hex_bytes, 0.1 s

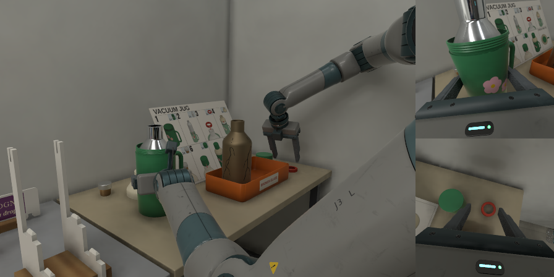R 314 324 1192, 29 85 44, 83 0 -56, 80. L -150 296 850, -32 24 92, 95 0 32, 109. Camera 387, 0 21 98, 100 0 0

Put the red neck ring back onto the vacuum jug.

8058118088008008005F980080180080080080039E
